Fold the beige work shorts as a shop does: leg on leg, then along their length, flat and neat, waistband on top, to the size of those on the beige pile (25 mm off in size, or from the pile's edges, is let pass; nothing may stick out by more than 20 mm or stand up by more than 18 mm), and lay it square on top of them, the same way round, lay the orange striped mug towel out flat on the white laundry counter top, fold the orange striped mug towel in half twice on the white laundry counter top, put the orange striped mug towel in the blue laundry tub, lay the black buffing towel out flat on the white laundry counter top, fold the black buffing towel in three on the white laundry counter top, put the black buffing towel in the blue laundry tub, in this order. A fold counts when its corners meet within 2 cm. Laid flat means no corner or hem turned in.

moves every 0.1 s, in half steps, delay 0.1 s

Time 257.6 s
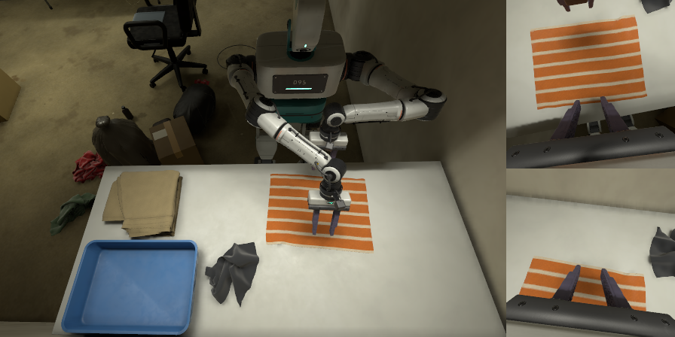C562 R548736311497588453400500507049e495667393 L554734375499598480400500506049e630667395

Re486530491
R500502500e487532492
Re492532493
Re494530495
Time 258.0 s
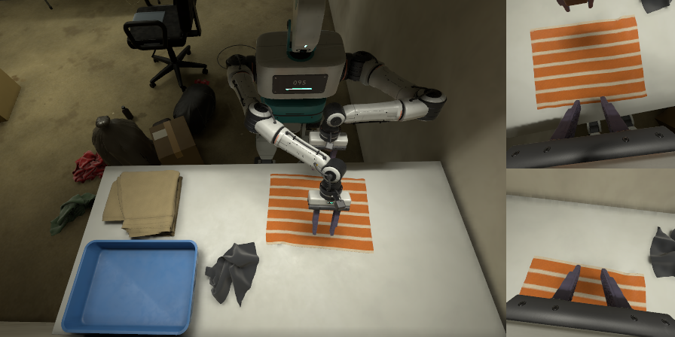C562 R548736311497588453400500506049e493672391 L554734375499598480400500506049e630667395

Re496532495
Re498534497
R500502500e500534497 L500504500
R500506497e498524501 L500510497
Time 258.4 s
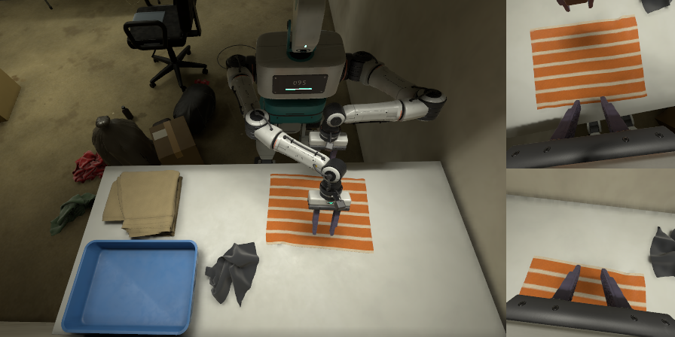C562 R548736311497588453400500507049e492679390 L554734375499598480400500506049e630667395

R502514496 L499518496
R501522494 L500528493500502500500
R501528492 L501536492
R502534493500502500500 L502540493
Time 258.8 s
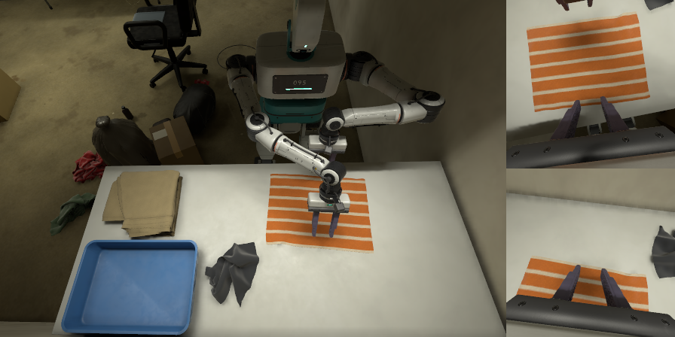C562 R548740310497588453400500507049e493683390 L554739374499598480400500507049e629669395

R501534494 L502540493500502500500
R501534494 L501540494
R502536496500502500500 L501540494
R500536497 L499540496500502500500
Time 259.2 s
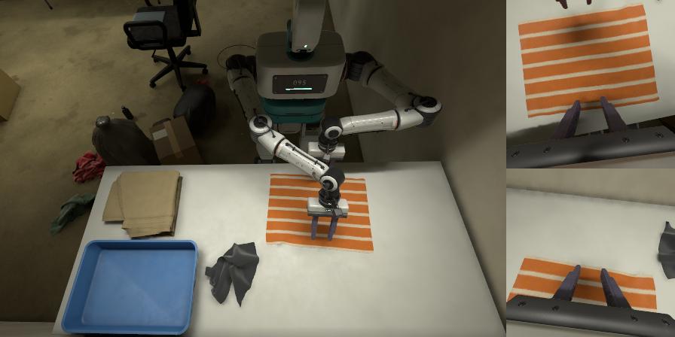C562 R549748308497589454400500508049e496687391 L554748373499598481400501508049e630674394

R500536497 L502540499
R502538499 L500540500
R503538500 L500540500e495514496
R500530500 L500532500
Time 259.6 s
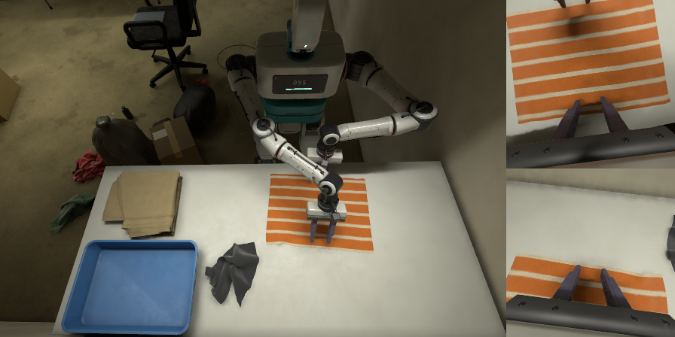C562 R549755308496589454400500508049e498691392 L554756372499598481400501509049e629679393

R497522500 L500522500
R500514500 L500512500
hold
hold
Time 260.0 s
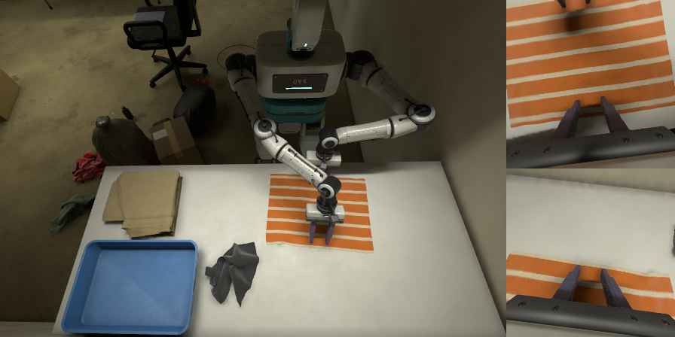C562 R549760308496589454400500508049e499694393 L554761372499598480400501509049e629681393

hold
R500502500 L500502500
R499504498 L500506500
R499508498 L500508500
R500512497 L500510500
hold
R499512498
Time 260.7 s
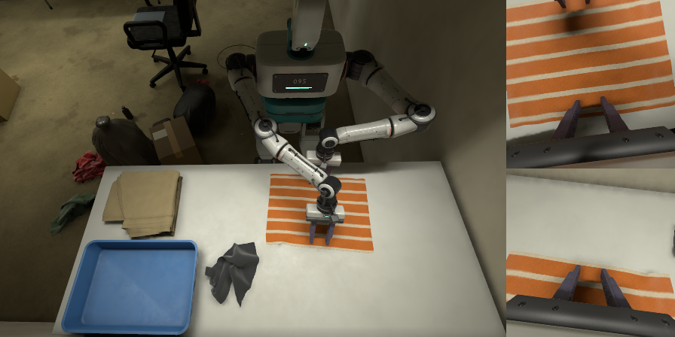C562 R549760308496588453400500508049e500694393 L554761372499598480400501509049e629681393

hold
R499512498500502500500
L500508500
hold
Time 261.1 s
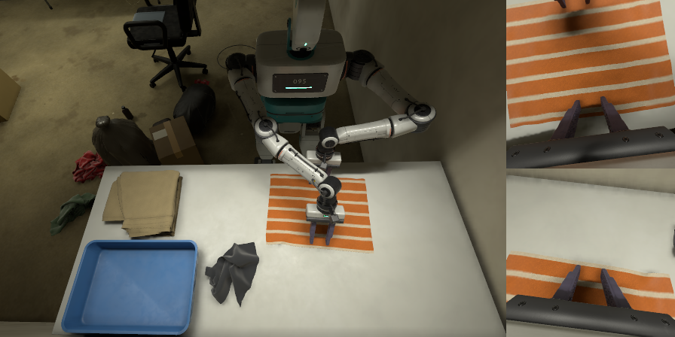C562 R549760308496588453400500509049e500694393 L554761372499598480400500509049e629681393

hold
hold
L500510500
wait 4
R499514498502500499493 L500508500500500500494
hold
R499512498 L500510500
R499512498500500500504
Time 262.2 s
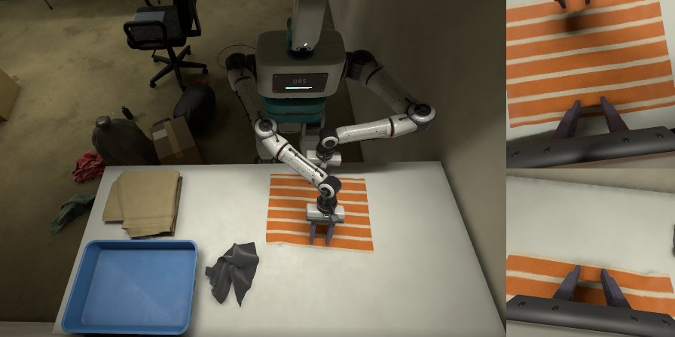C562 R549760308496588453400500509049e500694393 L554761372498598480400500509049e629681393

hold
hold
R499514498502500499494 L501508502502500499493
hold
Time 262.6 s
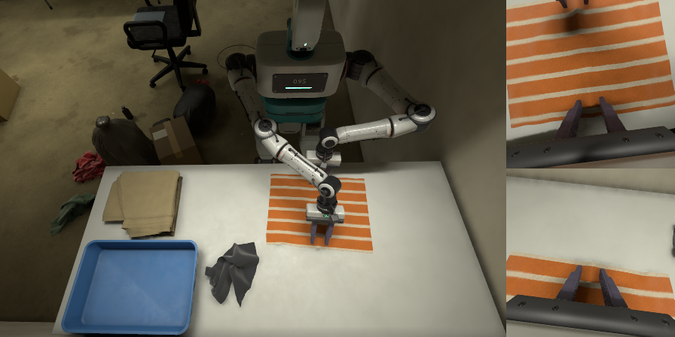C562 R549760308496588452400500509042e500694393 L554761372498598480400500509043e629681393

hold
R500512500 L502510499
hold
R500514500
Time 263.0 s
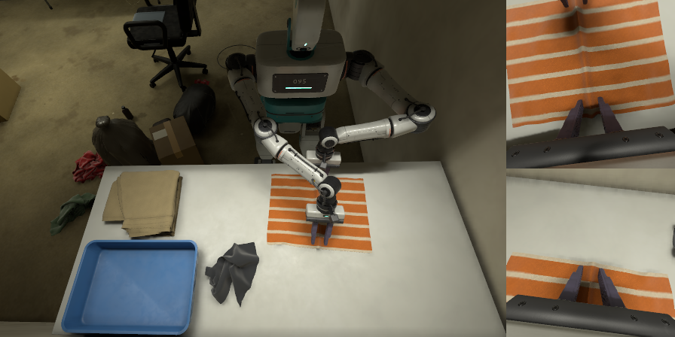C562 R549760307496588452400500509036e499694393 L554761372499598480400500509036e629681393

R500514500503500500493 L503510500500500500494
hold
hold
R501514502502500499500
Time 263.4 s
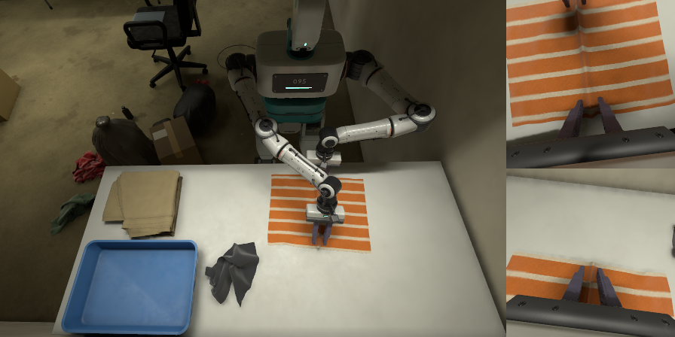C562 R548760307496588453400500509029e500694394 L554761372498598479400500509036e629681393

hold
hold
R501514502502500499494 L502510499502500499493
hold
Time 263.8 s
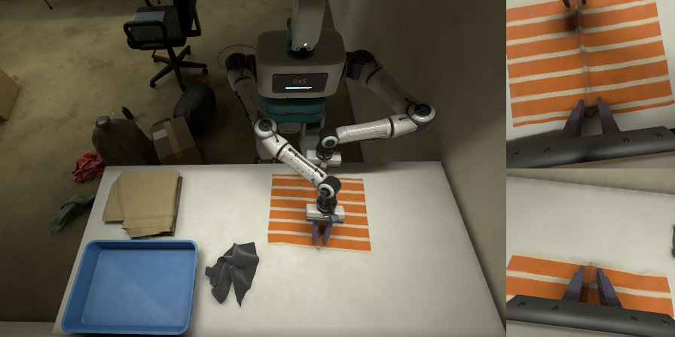C562 R548760307496588452400500509030e500694393 L554761372498598479400500509024e629681393

hold
hold
hold
hold
R500514500503500500493 L500510500502500499494
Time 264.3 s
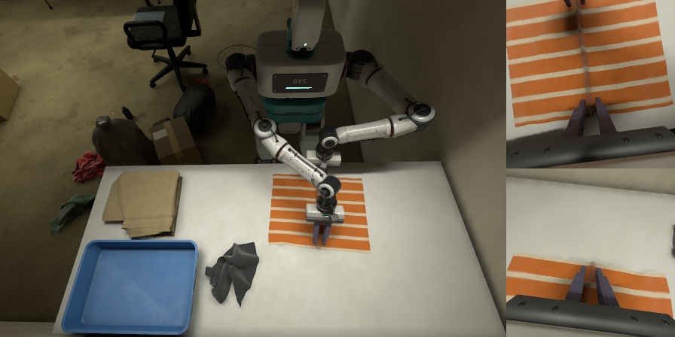C562 R548760307496588452400500509024e499694393 L554761372499598480400500509024e629681393

hold
hold
hold
L503510500
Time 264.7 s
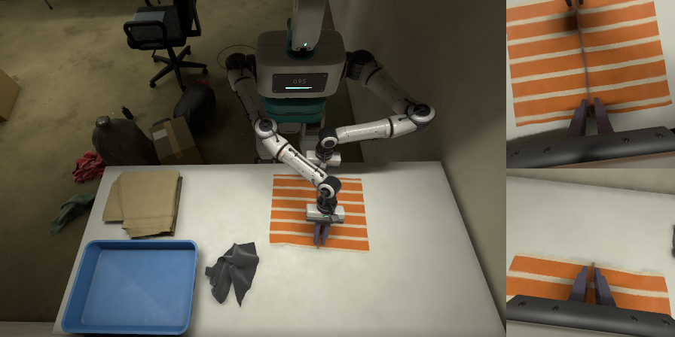C562 R549760307496588452400500509017e500694393 L554761372499598480400501509018e628681393

hold
R501514502502500499494 L503510500500500500493
hold
hold
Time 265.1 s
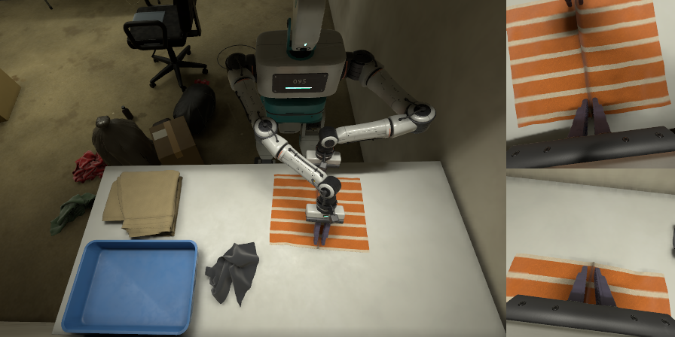C562 R549760307496588452400500509017e500694393 L554761372499598479400500509012e629681393

hold
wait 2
R500514500503500500496 L503510500502500499496
hold
hold
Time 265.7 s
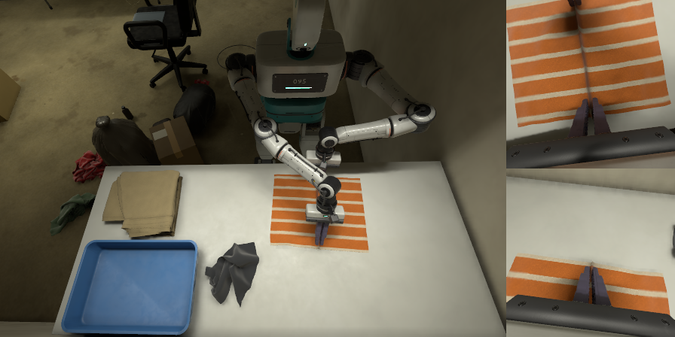C562 R548760307496588452400500509006e500694393 L554761372499598479400500509011e629681393

hold
hold
hold
R501514502502500499495 L503510500502500499495
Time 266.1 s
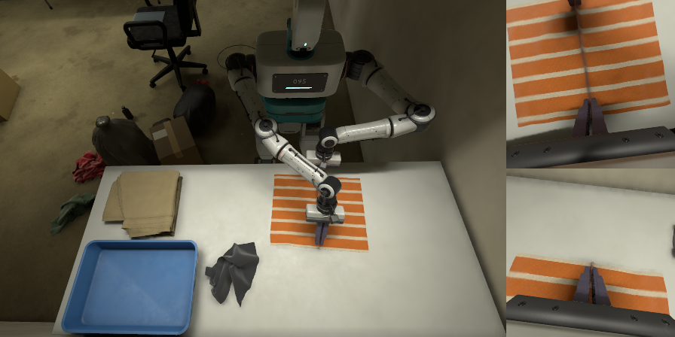C562 R548760307496588453400500509006e500694393 L554761372499598479400501509006e629681393

hold
hold
hold
hold
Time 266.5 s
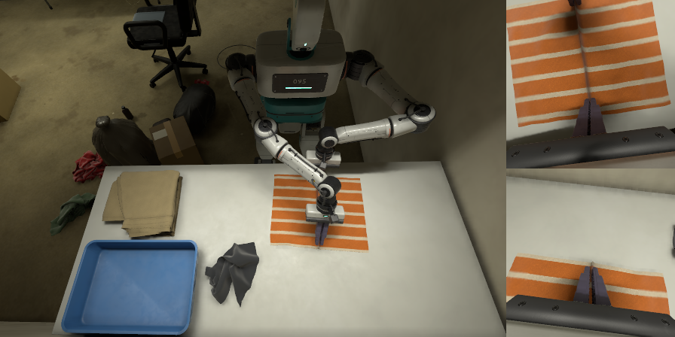C562 R548760307496588452400500509006e500694393 L554761372499598480400501509002e628681393

hold
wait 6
R501504502 L503498500
R501490502 L501486502501500502500
R501470502503500500500 L501466502
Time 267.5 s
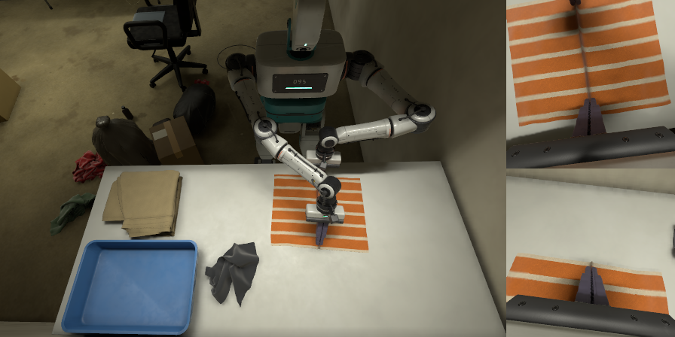C562 R549760307496588453400500509002e499694393 L554761372499598480400501509002e629681393

R500452503 L501452504
R500448503 L499448506
R498450504 L499450506
R499448506 L500450507500498500500
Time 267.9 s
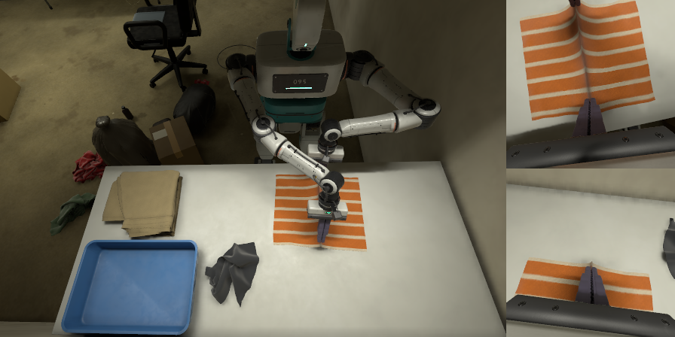C562 R549752308496588454400500509002e498690392 L554752373498598480400500509002e630676394

R502450506 L500450507
R500450507 L499450508
R500450507500498500500 L499450508
R500450507 L499450508
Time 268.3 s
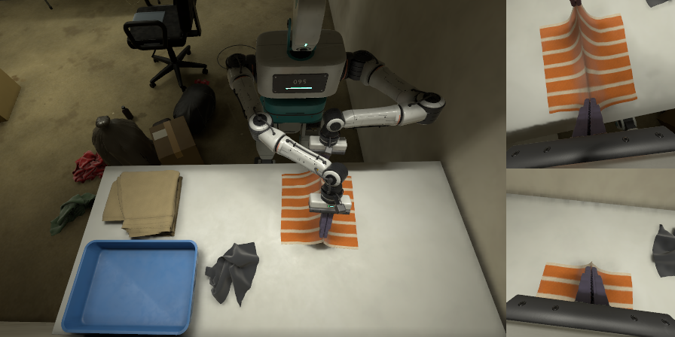C562 R549739310496588454400500508002e496684391 L554739375498598480400500508002e631671395

R500450507 L499450508500498500500
R502450509501498502500 L497450510
R502450509 L497450510502498499500
R502450509500498500500 L497452510502498499500
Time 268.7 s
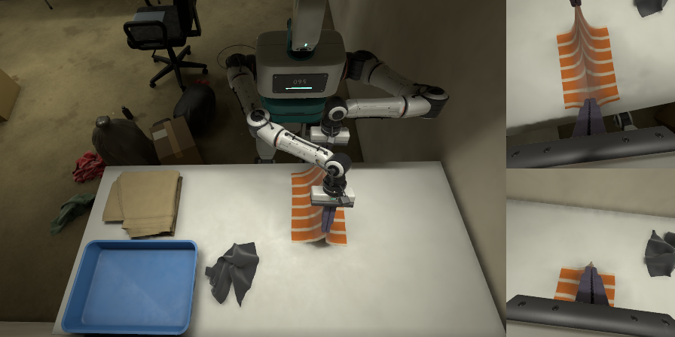C562 R549727312497589454400500507002e495679391 L554727377498598479400500507002e630665396

R502450509 L497450510500498500500
R502450509500498500500 L496450511500496500500
R502452509500498500500e499468506 L496452511e493470510
R500462507500498500500 L496462508
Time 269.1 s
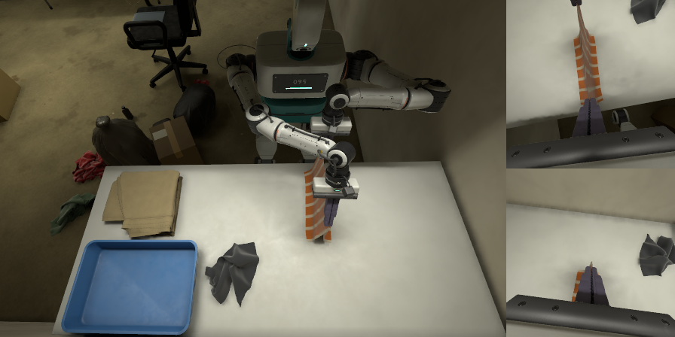C562 R550716314498589454400500505002e495673391 L553716379499598480400500505002e629660397

R499472506 L498472507
R502486503 L500486503
hold
hold
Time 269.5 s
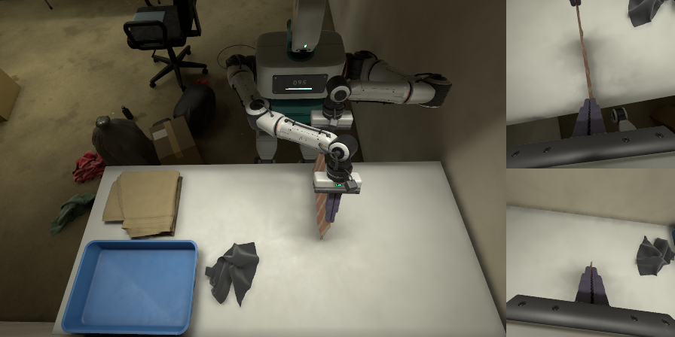C562 R550711315498589454400500505002e495669392 L553711380499598480400500505002e628656398

hold
hold
hold
hold
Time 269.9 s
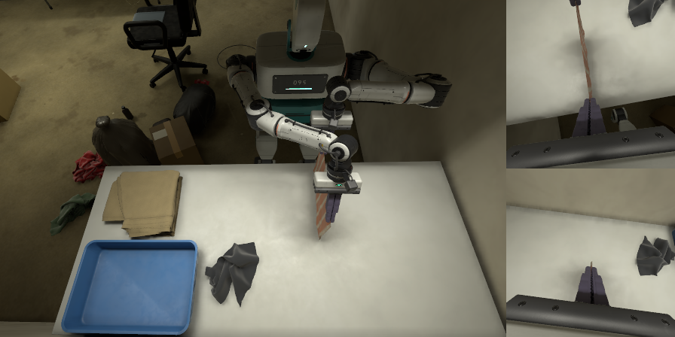C562 R550711315498589454400500505002e495669392 L553711380499598480400500505002e628656398

hold
hold
hold
hold
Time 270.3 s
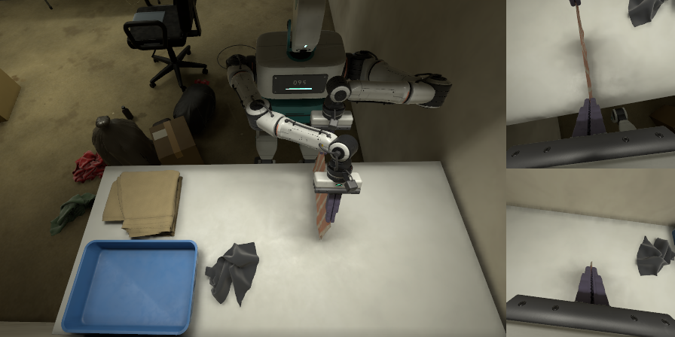C562 R550711315498589454400500505002e495669392 L553711380499598480400500505002e628656398

hold
hold
hold
hold
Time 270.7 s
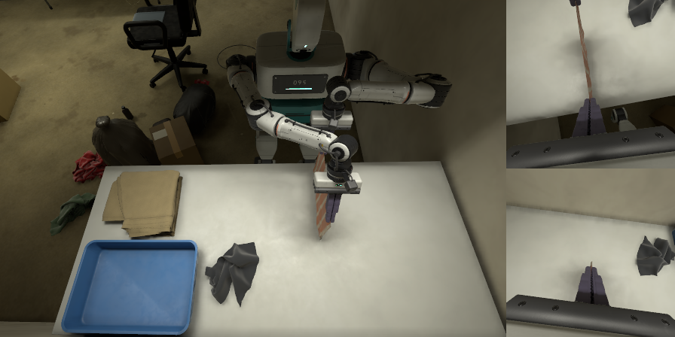C562 R550711315498589454400500505002e495669392 L553711380499598480400500505002e628656398

hold
R497508500500498500500 L494508502500498500500
R493516500 L488516504
R486524501499498498500 L480524503500498500500
R480526503500498497500 L474526502500498500500
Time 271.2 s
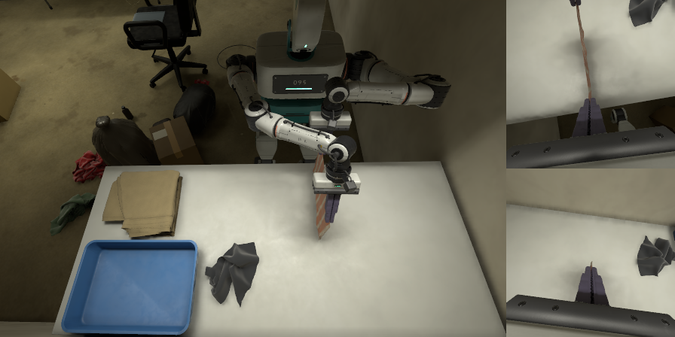C562 R549713315498589454400500504002e493670392 L552713381499598480400500504002e627656398

R472528503500498497500 L471526502500498497500
R468524501500500497500 L468524501499498496500
R466524501501500494500 L466524501499500496500
R467524500501500494500 L466524501500500497500
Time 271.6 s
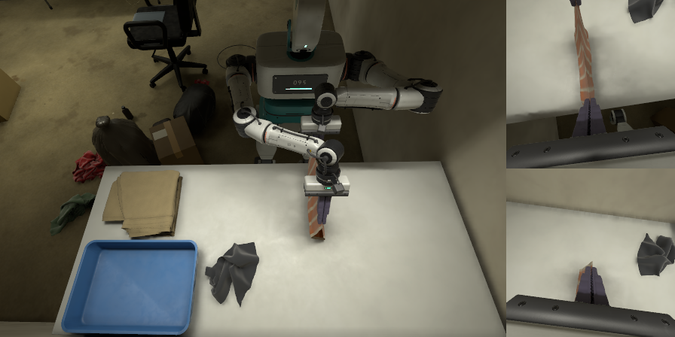C562 R543719315500589454400502503002e483675389 L545719381502598479400502502002e619657394

R467526500501500494500 L468524501500500497500
R468526501 L470526500501500494500
R468528501499500496500 L470528503501500494500
R470528500501500494500 L468526501499500496500
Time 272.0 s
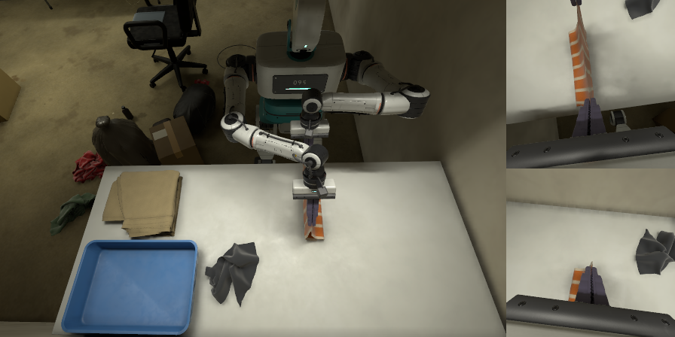C562 R536724316504589454400506503002e472679388 L538724381505598480400506503002e610658391

R473528500 L470528500
R473528500500500497500e462514503 L471528502500500497500
R473532500499500496500e459514506 L473530500500500497500
R473530500 L473530500499500496500
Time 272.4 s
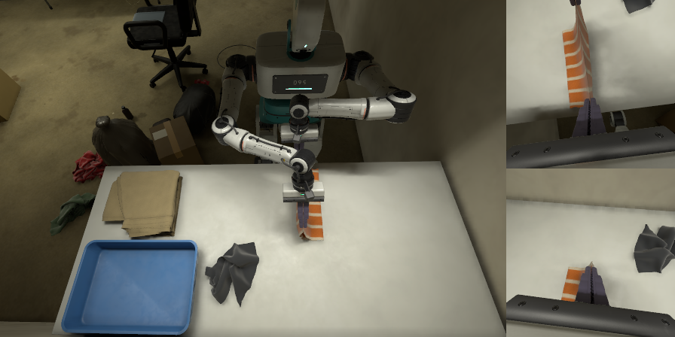C562 R530731316507588454400509503002e464684388 L532731381508598480400509502002e601661388

R473532500500500497500 L474530502
R473532500500500497500 L474530502499500498500
R473530500500500497500 L473532500500500497500
R473530500500500497500 L471530502
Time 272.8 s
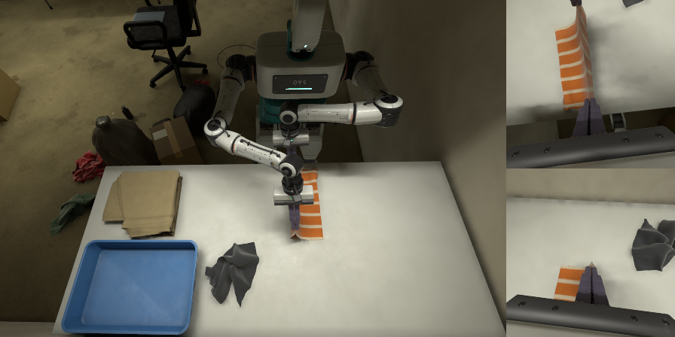C562 R524737316509588453401512503002e456688390 L526737382511597479401511502002e593664387

R473530500499500496500 L473530500500500497500
R473530500 L473528500
R470528500500500497500 L470528500499500498500
R470528500 L468528501499500498500
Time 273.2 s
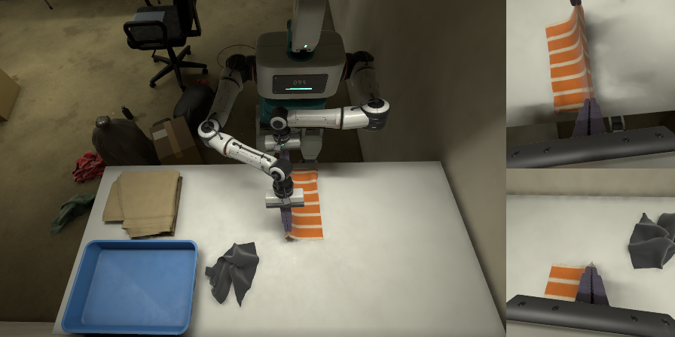C562 R517744316511588453401514503002e450692392 L519744382513597480401514502002e584667387

R468526501500500497500 L468526501499500498500
R468526501 L468526501500502497500
R468526501500500497500 L468526501500502497500
R468526501500500497500 L468524501499500498500
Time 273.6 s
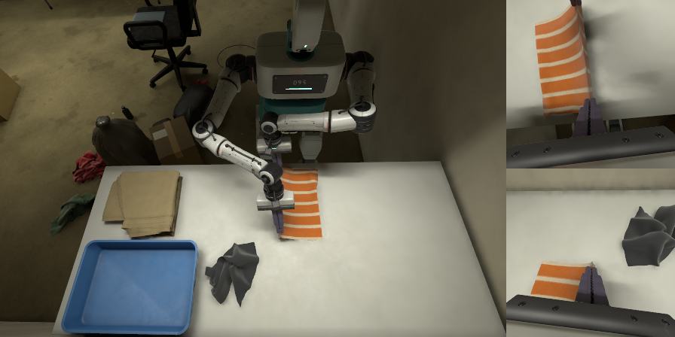C562 R511749317512588454401515503002e443696395 L513749382514597480401515502002e576671388

R476520501500500497500 L474518502
R483512500 L483514500
R490506500 L492508499500500500500
L497502500
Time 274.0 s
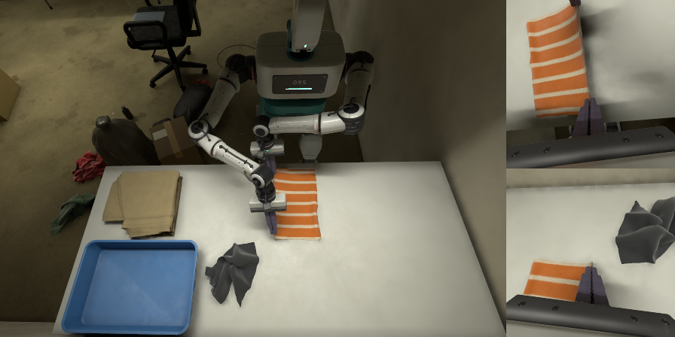C562 R505754317514588454402517503002e439698397 L507755382516597479401517503002e569674389

R500502500
hold
hold
R494498499499500498510 L494498499500500500510
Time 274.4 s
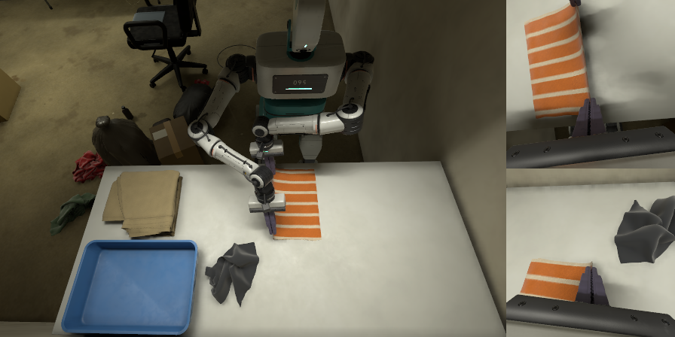C562 R505755317514588454402517503002e439699397 L506755382516597479401517503002e569674389

R487498500499500498522 L488498501500500500522
R486498501 L486498501
R487498500500500500534 L486498501499500498534
R487496500e490488503 L487498500
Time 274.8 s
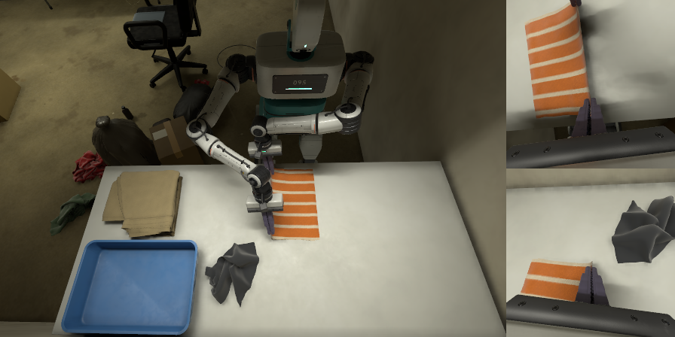C562 R502755317514587453402518503002e437699398 L504755382516597479401517503013e567674390

R487496500e490488503 L487498500500500500500
R493498500e494496502
Re498500501
hold
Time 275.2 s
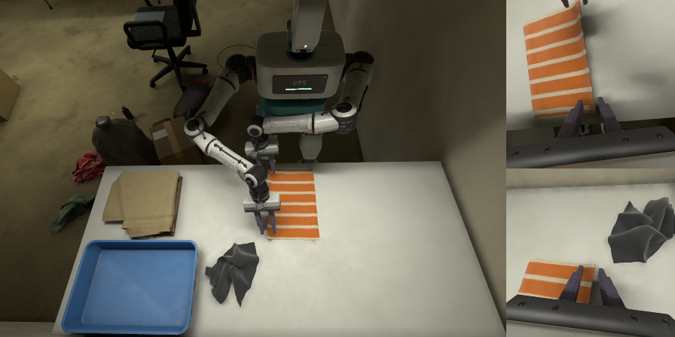C562 R500754317514587453402518503036e435697399 L502754382516596479402517503036e564675391

L500500500
R500502500501500502486 L500500500501500502486
R504502499500500507500 L503500500499500506500
R507500500500500513470 L507502500501500512470
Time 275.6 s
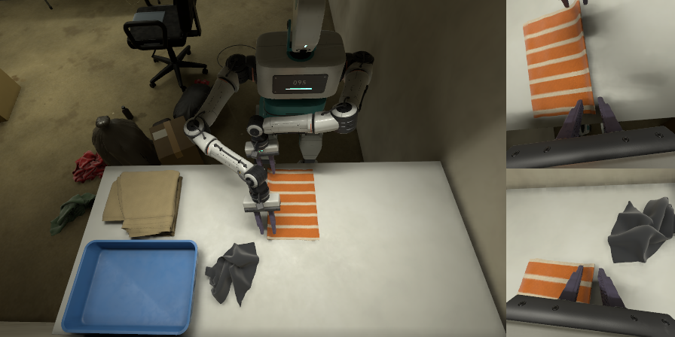C562 R500754317514588454402517503036e435697399 L502754382516597479401517503036e565674391

R508502501499500516500 L510504500500500517500
R507506500500500517483 L508506501502500519495
R507514500502500516500 L506512501501500514500
R504518499501500512500 L503518500500500510500
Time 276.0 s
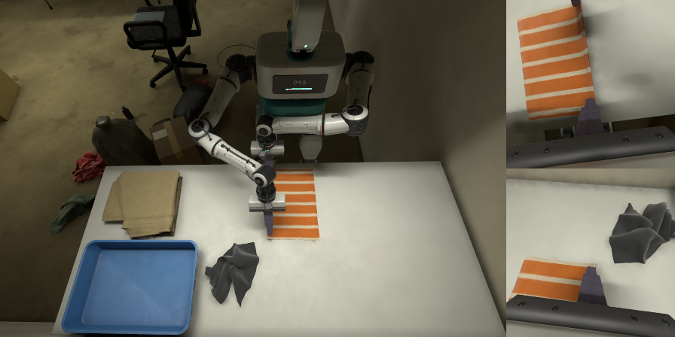C562 R502755317504588454400506503000e441696396 L504755382505598480400505503000e574675388

R500520500499500506500 L500520500500500507500
R497518502500500503500 L497518500
R494516502 L494514499
R494510499 L493510500
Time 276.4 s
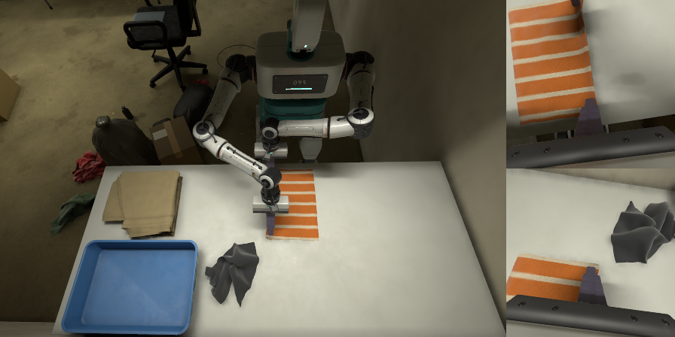C562 R502759317499589454400500503000e444697395 L504759382499598480400500503000e577677386

R496506498 L496506501
hold
hold
hold
hold
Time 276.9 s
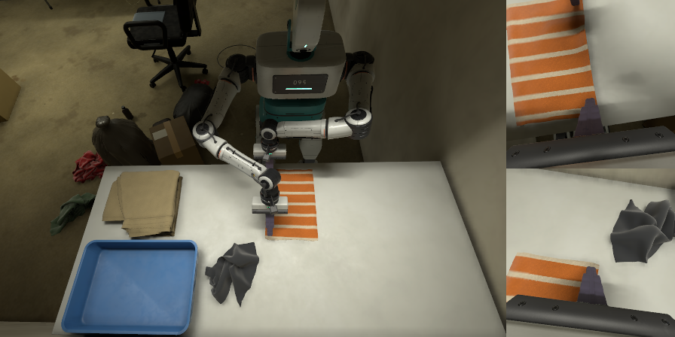C562 R501760317499589454400500503000e443698395 L503760382499598480400500503000e576678387

R499504498 L500502500
R499506498 L500504500
R499508498 L500506500
L500506500
R499510498 L500508500
hold
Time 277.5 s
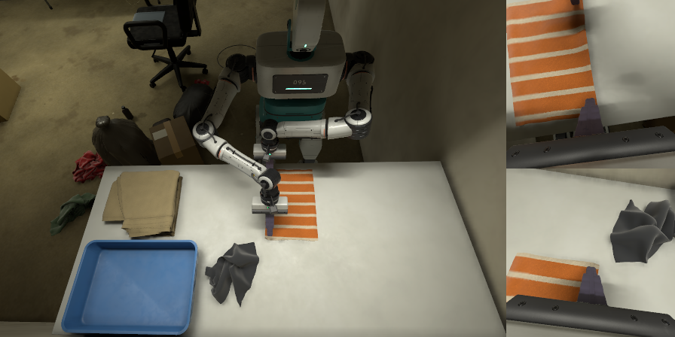C562 R501760317499589454400500503000e443698395 L503761382499598480400500503000e576678387

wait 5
R499496498500500500510 L504492499500500500510
R500482500500498500500 L510476497
R498466501500494503500 L520464497500494503500
R499460506501488504514 L532460499499490506512
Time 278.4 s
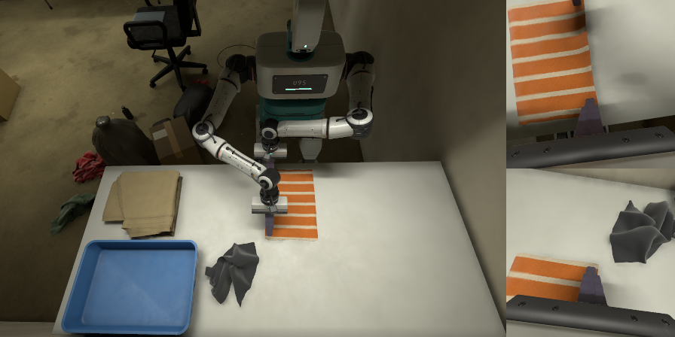C562 R501759317499589454400500502000e443697395 L504759382499598480400500503002e577677386

R498466507503482508500 L546464495500488507500
R498474507503480508504 L558470494500484507505
R496480511505480506500 L566474491500482507500
R493482510506478508505 L570478490499484508505
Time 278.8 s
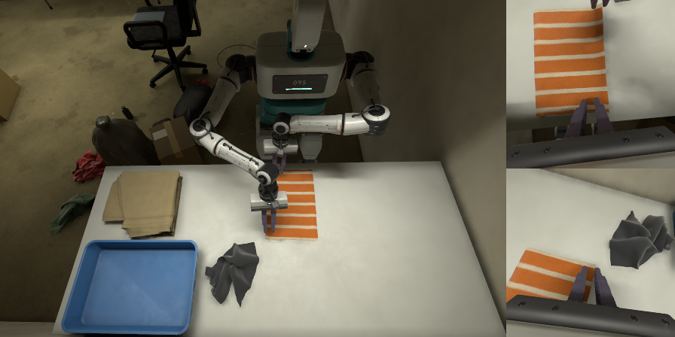C562 R501751318501589455401496490018e441693395 L514751381496598479400494493019e590672385

R494484512506478508500 L567482490500484510500
R495488514506478508503 L560484487502482509503
R495488514504476509500 L552486486503480508500
R495490514505474506503 L545490486506476508503
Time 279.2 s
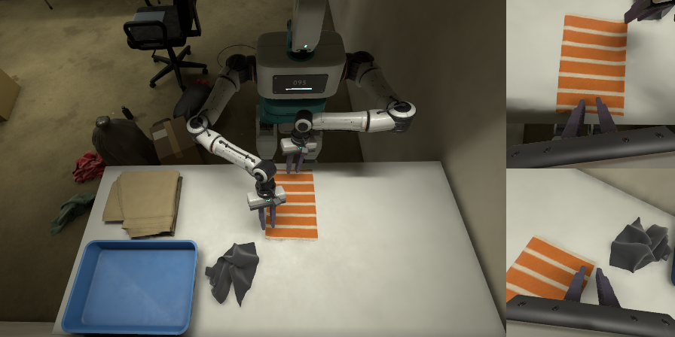C562 R499748321503591459404491473026e439691396 L528746379491597478403487480027e608671387

R498490517506474505500 L542490486507472510500
R498492517506474508503e494486502 L538490484507472510503
R499492518506472508500e494486502 L538492481507472510500
R497492520508472507503e492486503 L537494480508472511503
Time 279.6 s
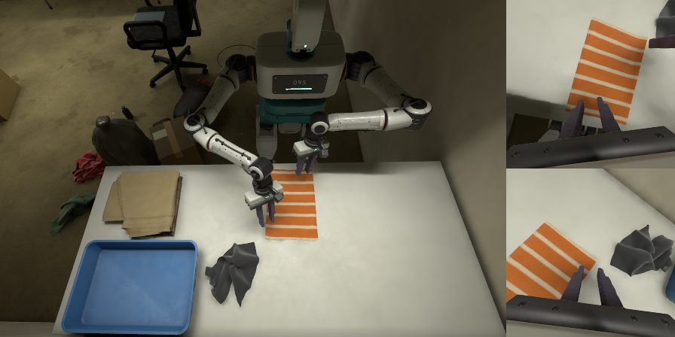C562 R499745324505593464412487454032e437688396 L538744375488597481410481461033e621672390

R497494522508474507500e491490504 L533494478508472511500
R498494521506474508503 L529492476507470510503
R498492521506472508500 L526494475509472508500
R500492523508472507503 L522494476508472511503
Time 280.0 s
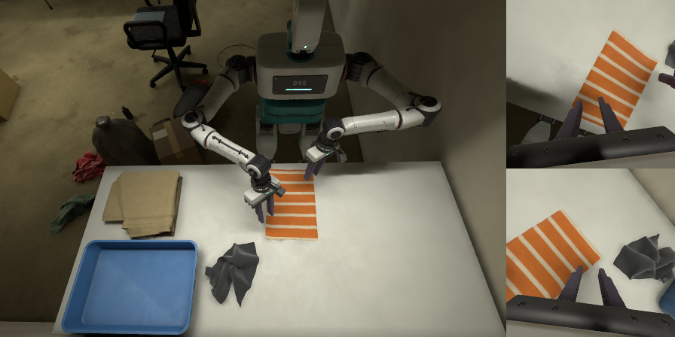C562 R498744329507595470425485436038e436686397 L545742370484597483423477440039e630674395

R500496523508474507500 L515496476508472511500e517502510
R500494523505474506500 L509496476507472510500e509498506
R501496524506472505500 L504496475509472508500
R501496524508472504504 L500498477512472506503
